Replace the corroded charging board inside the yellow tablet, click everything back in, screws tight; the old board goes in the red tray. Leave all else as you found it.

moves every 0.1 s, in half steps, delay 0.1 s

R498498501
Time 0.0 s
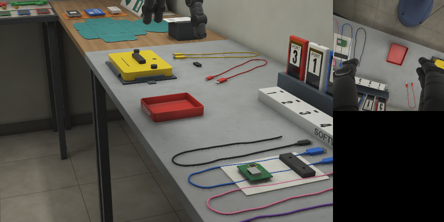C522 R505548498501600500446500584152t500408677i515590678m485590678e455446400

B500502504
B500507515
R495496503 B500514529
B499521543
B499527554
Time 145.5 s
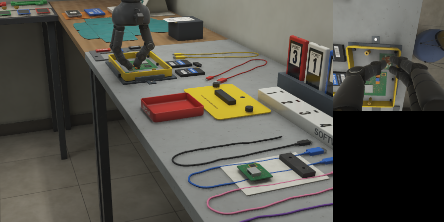C522 R475594581499600499405498469001t500487675i515510677m485510677e476470479

Rt500495503
hold
hold
R498498500
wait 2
R498504500
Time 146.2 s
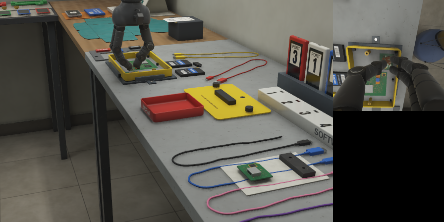C522 R476594581499600499405498469006t500485677i515513678m485513678e476470479

R499514498
R499518498
R499516498
R498508500
R496504499
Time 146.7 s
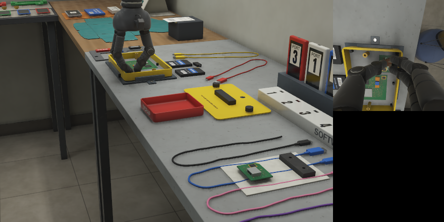C522 R476598581498600499405498469005t500485677i515512677m485512677e477472480

Rm500502501
Ri500502501
hold
Ri500503502m500503502
hold
Rt500504500i500499501
Rt500505500i500496501m500502501
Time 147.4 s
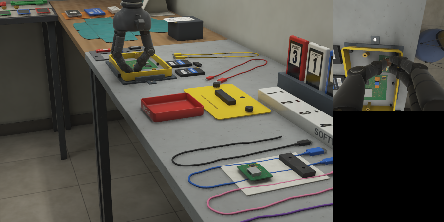C522 R476598581498600499405498469005t500485677i515512678m485512678e477472480

Rt500505500i500495500m500502500
Rt500503498i500497498m500498499
Rt500512494i500491495m500491497
Rt500520489i500484492m500485494
Rt500520489i500482491m500483492
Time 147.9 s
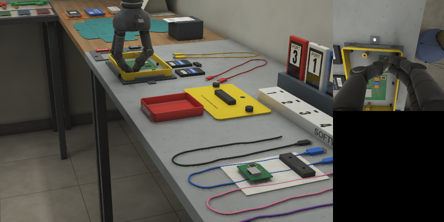C522 R476598581498600499405498469000t500491675i515510678m485510677e477472480

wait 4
R498500500
R498496500
R498492500
R499486498
R498484500
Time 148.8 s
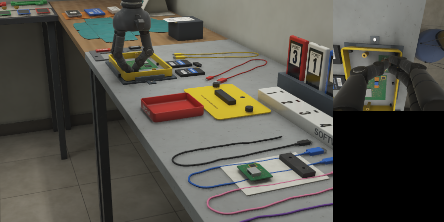C522 R476598581498600499405498469000t500491675i515510678m485510677e477472480

R498486500
R496490499
hold
hold
hold
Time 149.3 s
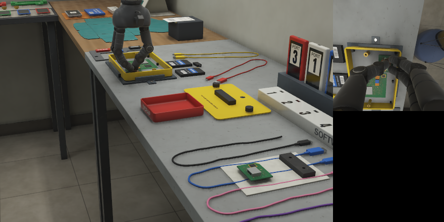C522 R476595581499600499405498469000t500491675i515510678m485510677e476471479

R498480500
R499462498
R501442488
R507438473
R515454444e465484440
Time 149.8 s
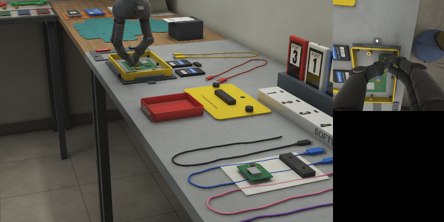C522 R476587579499600499405499469000t500491675i515510678m485510677e474468476

R523480421e443462437
R528492408e441468428
R529494404e453492423
R533498399e460508416
R536498391e454506417
